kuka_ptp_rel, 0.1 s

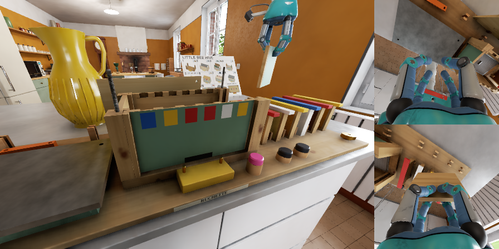R joints 99 69 -86 69 -73 96 -57, 537 -416 242, 1 -1 -100, -23 -97 1, 11, tips 0 -11 121, 11 0 122, 0 14 122, -13 0 122. L joints 102 57 -70 106 -68 97 59, 408 168 260, 1 0 -100, 97 -22 1, 30, tips 0 22 123, 22 0 123, 0 -22 123, -22 0 123. Torso joints 481. Base. Head -17 24. Camera 164 -27 209, 87 -27 -41, -30 -96 0

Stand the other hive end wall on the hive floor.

R: PTP_REL {A1 1.26, A2 0.12, A3 1.46, A4 3.84, A5 0.85, A6 1.37, A7 -2.58}
R: GRIP(0.0)
L: PTP_REL {A1 -0.18, A2 0.04, A3 -0.07, A4 0.23, A5 -0.14, A6 -0.19, A7 0.08}
L: GRIP(30.3)
SET_torso({t1 1.7})
